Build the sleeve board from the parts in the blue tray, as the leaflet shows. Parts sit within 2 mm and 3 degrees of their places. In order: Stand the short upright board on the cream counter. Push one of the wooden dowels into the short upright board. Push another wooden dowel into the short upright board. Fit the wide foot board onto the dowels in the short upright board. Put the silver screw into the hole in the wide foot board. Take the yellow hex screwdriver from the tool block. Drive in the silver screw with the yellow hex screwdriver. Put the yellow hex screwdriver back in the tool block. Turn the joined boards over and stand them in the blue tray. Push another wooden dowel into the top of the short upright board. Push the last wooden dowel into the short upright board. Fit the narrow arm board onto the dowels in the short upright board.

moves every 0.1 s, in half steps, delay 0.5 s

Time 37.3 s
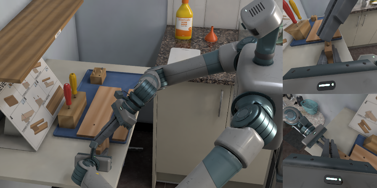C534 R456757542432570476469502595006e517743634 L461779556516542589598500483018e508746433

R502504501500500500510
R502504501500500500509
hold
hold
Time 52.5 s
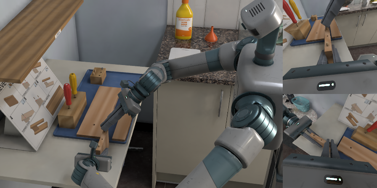C534 R460758564431569481474500597006e525745652 L461779555516542589598500483018e508746433

hold
R502492501
R502482501501500498500
R502472501
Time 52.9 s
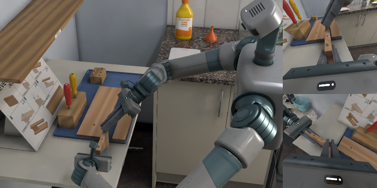C534 R460759564431570481474500597016e526746652 L461779555516542589598500483018e508746433

R502466501
R502472501503500499500
R502482501
hold
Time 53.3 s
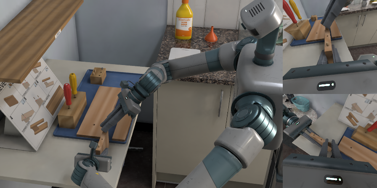C534 R460759564431570481474500597015e526746652 L461779555516542589598500483018e508746433

hold
R502498501500500500485
hold
hold
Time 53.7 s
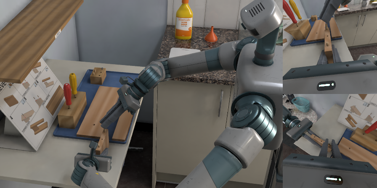C534 R460754564431570482474500597015e524743651 L461779555516542589598500483018e508746433

hold
R502502501
R502510501
R502520501
